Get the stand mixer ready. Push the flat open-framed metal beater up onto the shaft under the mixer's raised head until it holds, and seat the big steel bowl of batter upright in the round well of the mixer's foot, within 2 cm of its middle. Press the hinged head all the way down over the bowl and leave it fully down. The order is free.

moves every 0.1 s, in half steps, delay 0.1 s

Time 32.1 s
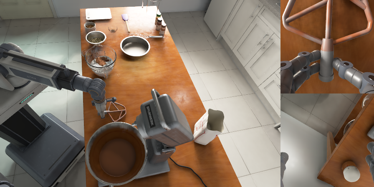C556 R443680243500600501570499572126t500425646i512574647m488574647e422625255 L464715360500600499521500402015t500516644i512483646m488483646e441655368

L498408502
L498394500
L498384500
L498382500
L498384498502504500500
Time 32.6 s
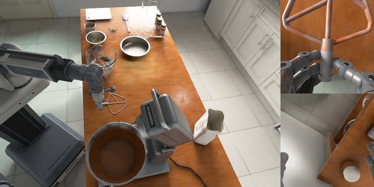C556 R443680243500600501570499572126t500425646i512574647m488574647e422625255 L464691360500600499521499402015t500516644i512483646m488483646e441635368

L501390494502510498500
L502404488503520496500
L503420482501530494500
L504440478501536494500
L504454476503538494500
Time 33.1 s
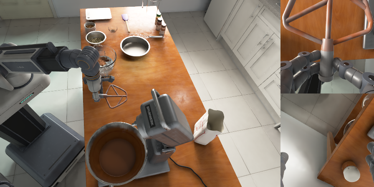C556 R443680243500600501570499572126t500425646i512574647m488574647e422625255 L466668357503600500501500400015t500516644i512483646m488483646e442616364

L504466476503538494500
L506472475503538494500
L506474477501538492500
L506476477501540492500t500474486i500522490
L504478476503540492500
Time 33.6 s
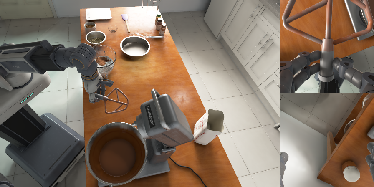C556 R443680243500600501570499572126t500425646i512574647m488574647e422625255 L468662350509600501467504406015t500516644i512483646m488483646e441611359

L504478476503538492500
L504478476503538492500
L504478476503538492500
L506478477503538492500
L504480476503538492500
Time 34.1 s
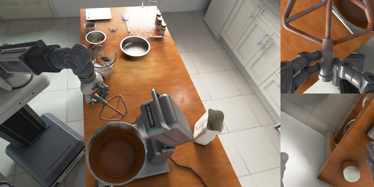C556 R443680243500600501570499572126t500425646i512574647m488574647e422625255 L469657344515599500438509422015t500516644i512483646m488483646e440607354

L504482478505538493500
L504482478505538493500
L506480477505538493500
L504480476505538493500
L504482476505538493500
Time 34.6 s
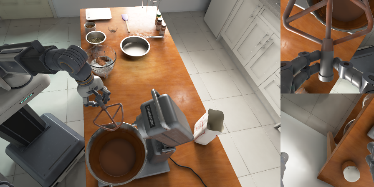C556 R443680243500600501570499572126t500425646i512574647m488574647e422625255 L471653338520598499416517448015t500516644i512483646m488483646e439604349

L504484478505538493500
L504484476507538493500
L504484476507538493500
L506484477508538491500
L506484479508536491500
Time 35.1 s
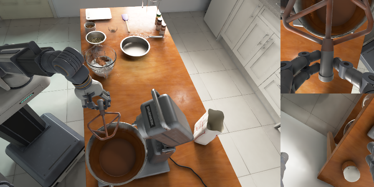C556 R443680243500600501570499572126t500425646i512574647m488574647e422625255 L473650331526597497405525481015t500516644i512483646m488483646e439602345

L504486478508536491500
L504486478507538493500
L504488476507538493500
L504486476510538491500
L504488476510536491500
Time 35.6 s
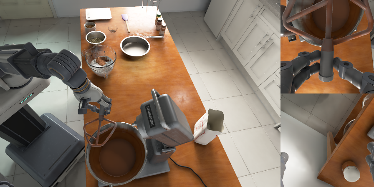C556 R443680243500600501570499572126t500425646i512574647m488574647e422625255 L475647324532595495407532518015t500516644i512483646m488483646e438601340

L504488478510536491500
L506490479510536491500
L506490479510536491500
L504490476510536491500
L504490476510538489500
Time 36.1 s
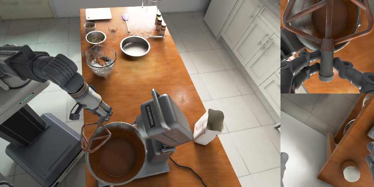C556 R443680243500600501570499572126t500425646i512574647m488574647e422625255 L477645319536593493419535546015t500516644i512483646m488483646e437600336

L504490476512538490500
L504492478512536492500
L506492477512536492500
L506492479512536490500
L504492478512536490500
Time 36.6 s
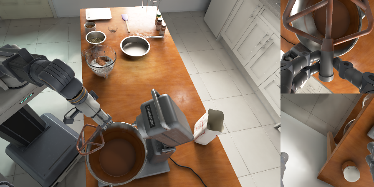C556 R443680243500600501570499572126t500425646i512574647m488574647e422625255 L479644313541591490442534574015t500516644i512483646m488483646e437600332

L504494478512534490500
L504494476512534490500
L506494477512536490500
L508492479512536490500
L511490482512534490500
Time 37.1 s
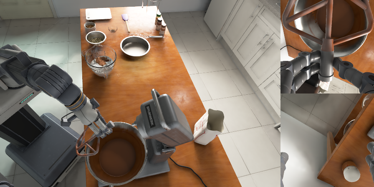C556 R443680243500600501570499572126t500425646i512574647m488574647e422625255 L482643306545588486474528592015t500516644i512483646m488483646e436600329

L519484483512534490500
L531476487512532490500
L541470497507520493500
L546466506503510496500
L539470509t500474487i500523489
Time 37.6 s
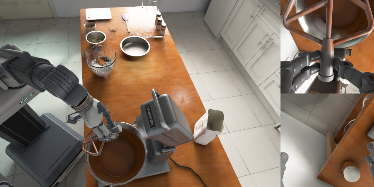C556 R443680243500600501570499572126t500425646i512574647m488574647e422625255 L490638304547586483494523597015t500516644i512483646m488483646e443596328

L527476509500500500500
L511486506
L502492502
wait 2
L500496500
L504496501
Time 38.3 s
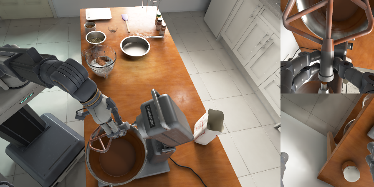C556 R443680243500600501570499572126t500425646i512574647m488574647e422625255 L494635304547586483494523597015t500516645i512484646m488483646e447594328

L506494501
L508494499
L508492499
L506492501
L503492505
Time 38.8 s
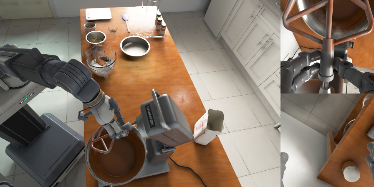C556 R443680243500600501570499572126t500425646i512574647m488574647e422625255 L497635304547586483494522597015t500516645i512484646m488483646e450593327

L503492505
L506492503
L504492503
L504492503
L507490505
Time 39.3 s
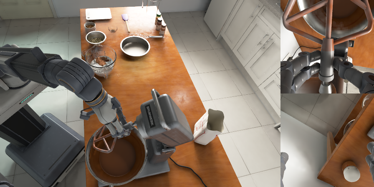C556 R443680243500600501570499572126t500425646i512574647m488574647e422625255 L498634304547587483494522597015t500516645i512484646m488483646e451592328

L509488506
L512488504
L500498502500500500500t500473485i500520491
L498496502
L500496502
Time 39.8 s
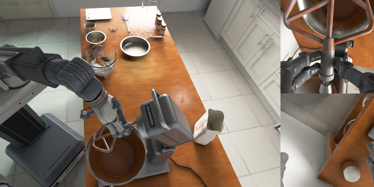C556 R443680243500600501570499572126t500425646i512574647m488574647e422625255 L498634304547587483494522597015t500516645i512484646m488484646e451592328

hold
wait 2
L498496502
L496496501500498498500
L496498501
L494498501
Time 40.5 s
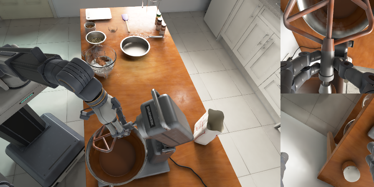C556 R443680243500600501570499572126t500425646i512574647m488574647e422625255 L498634304547587484493522597015t500516645i512484646m488484646e450592327

hold
hold
L498496502
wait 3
Lt500483493i500513496m500514495
Lt500497499i500502499m500503499
Lt500501500i500499500m500499500
Lt500502500i500498500m500498500
L498498502t500503500i500497500m500497500
Lt500506500i500494500m500494500
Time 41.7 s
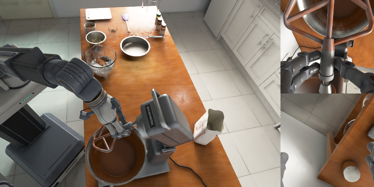C556 R443680243500600501570499572126t500425646i512574647m488574647e422625255 L497634304547587484493522597021t500520645i512481646m488481647e451592327

Lt500510500i500491500m500491500
Lt500508500m500493500
hold
hold
hold
hold
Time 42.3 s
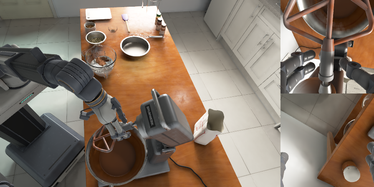C556 R443680243500600501570499572126t500425646i512574647m488574647e422625255 L497634304547587484493522597039t500529645i512472646m488472647e451592327

L488490502t500502500i500498500m500498500
L475480504
L461464506
L450452508500502498500
L450442506509508493500i500499500
L459444501518514487500
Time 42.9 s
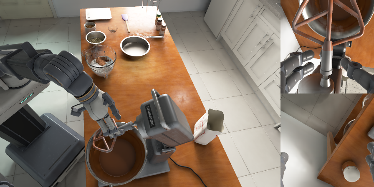C556 R443680243500600501570499572126t500425646i512574647m488574647e422625255 L489627305548586484494522597043t500531645i512471646m488471647e442586328

L476452496523518484500
L488462496525520482500
L497468495528520480500
L499472494528520480500
L501472494530520481500
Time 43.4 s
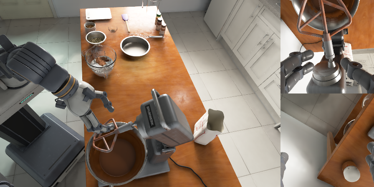C556 R443680243500600501570499572126t500425646i512574647m488574647e422625255 L486617305559580493513500599043t500531645i512470646m488470647e434581322

L503472496529520483500
L505472497529518483500
L505474495529518483500
L507474495531518483500
L509474497531518483500
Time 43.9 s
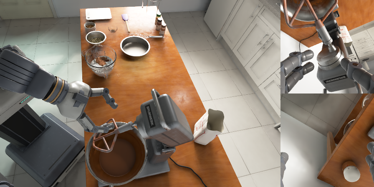C556 R443680243500600501570499572126t500425646i512574647m488574647e422625255 L488610303570571502527471592043t500531645i512470646m488470647e430580317

L511474498531516485500
L511474498533516485500
L511474498533516485500
L512474498533516485500
L514474498533516485500
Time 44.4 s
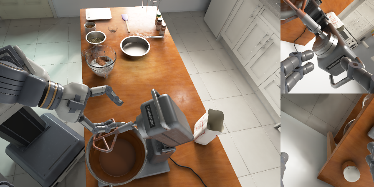C556 R443680243500600501570499572126t500425646i512574647m488574647e422625255 L491604302580560509534443575043t500531645i512470646m488470647e429581312

L516474499535514486500
L516474499535514488500
L518474499535512488500
L520474501535512488500
L520476501535512488500
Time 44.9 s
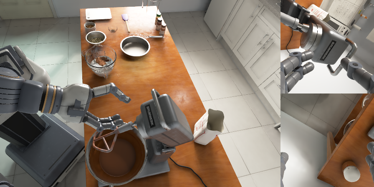C556 R443680243500600501570499572126t500425646i512574647m488574647e422625255 L497598302587546515534420549043t500531645i512470646m488470647e430582309

L522476502537512488500
L524476502537510488500
L524476502536510490500
L522476502532510489500
L516480501526508490500
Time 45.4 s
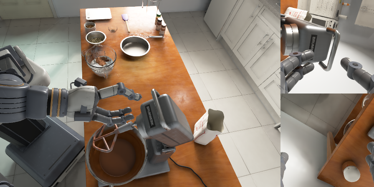C556 R443680243500600501570499572126t500425646i512574647m488574647e422625255 L503592302593532518529406518043t500531645i512470646m488470647e433585307

L510484502519504493500
L504490501511502496500
hold
hold
hold
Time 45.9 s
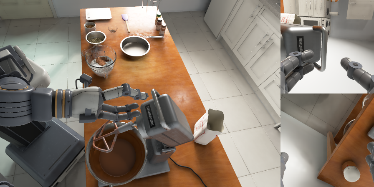C556 R443680243500600501570499572126t500425646i512574647m488574647e422625255 L506589301595526519525403505043t500531645i512470646m488470647e433586306

L507500505t500497500i500501500m500502500
L519504507t500489498i500508499m500509498
L535508510t500496499i500503500m500504499
L547512512t500488497i500510498m500510498
L552514515t500504501i500499501m500497501
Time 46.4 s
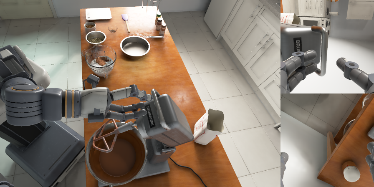C556 R443680243500600501570499572126t500425646i512574647m488574647e422625255 L514592303595526519525403506026t500521643i512477645m488478645e440587307

L550514515
L540512513
L527506509
L511500506i500499500
L502498502
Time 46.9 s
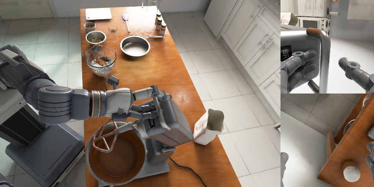C556 R443680243500600501570499572126t500425646i512574647m488574647e422625255 L522595305595526519525403506037t500528645i512474647m488473647e448589309

hold
hold
Lt500496500i500505500m500504500
Lm500505500
Lt500496500i500505500m500505500
Lt500496500i500505500m500505500
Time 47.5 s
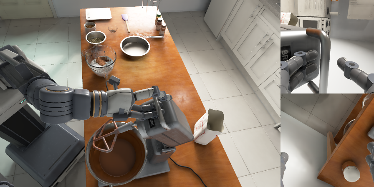C556 R443680243500600501570499572126t500425646i512574647m488574647e422625255 L522595305595526519525403506029t500524645i512478647m488477647e448590309

Lt500496500i500505500m500505500
Lt500496500i500505500m500505500
Lt500496500i500505500m500505500
Lt500496500i500505500m500505500
Lt500496500i500505500m500505500
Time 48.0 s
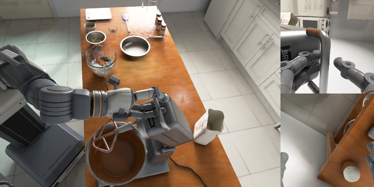C556 R443680243500600501570499572126t500425646i512574647m488574647e422625255 L522595305595526519525403506016t500518645i512485647m488484647e448590309

Lt500496500i500506500m500505500
Lt500496500i500506500m500505500
Lt500496501i500506500m500505500
Lt500496501i500506500m500505500
Lt500495500m500505500
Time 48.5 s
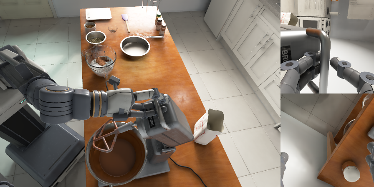C556 R443680243500600501570499572126t500425646i512574647m488574647e422625255 L522595305595526519525403506002t500512646i512493647m488492647e448590309

Lt500494500m500504500
Lt500496499i500503499m500502499
Lt500488495i500509496m500509496
Lt500480488i500517491m500517491
Lt500474483i500523487m500521488
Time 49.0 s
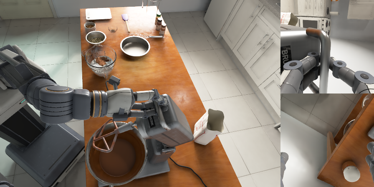C556 R443680243500600501570499572126t500425646i512574647m488574647e422625255 L522595305595526519525403506000t500503643i512498646m488498645e448590309

R496496499 L496496501t500482489i500518491m500516492
R487496496500502500500 L488498500t500478485i500521488m500519489
R475498490500504500500 L476502496t500479486
R457498479500508500500 L463506494m500518490
R439496467500512500500 L447512489
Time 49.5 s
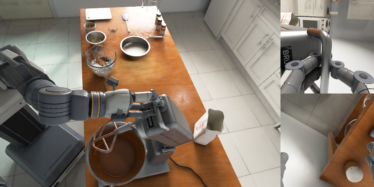C556 R439680241500600501572499570126t500425646i512574647m488574647e418625253 L520596305595526519525403506000t500502643i512500645m488499645e445591309

R420496456500516500500 L433520487
R409496450500520500500 L425526485
R401496447500520500500 L425532485
R401496447500520500500 L427536486
R401498447500520500500 L431538486
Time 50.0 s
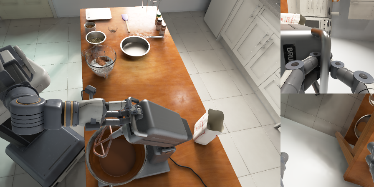C556 R414680227501600501583499555126t500425646i512574647m488574647e398626243 L501605301595526519525403506000t500502643i512500645m488499645e430598307

R405498448500520500500 L433542487
R415498453500518502500 L437544487
R429498462498514502500 L439548488
R447498475498510502500 L443550488t500479486
R466496484500506500500 L445552489
